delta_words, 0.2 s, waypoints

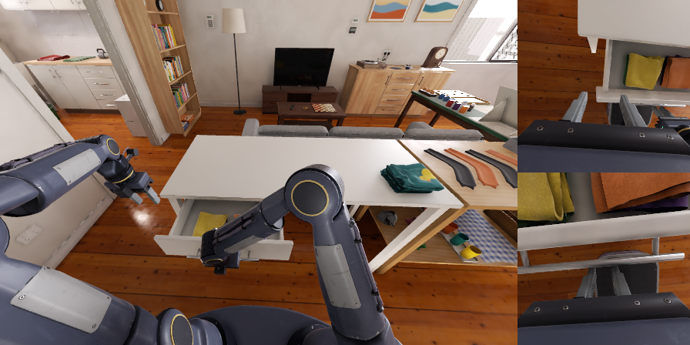R -117 675 250, 1 99 16, 100 0 -5, 26. L -383 466 382, 9 99 10, 99 -9 -5, 56. Base. Camera 1427, 0 66 75, 100 0 0

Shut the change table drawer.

R away 7 tipnear 1 L right 1 tipaway 0 B500500500
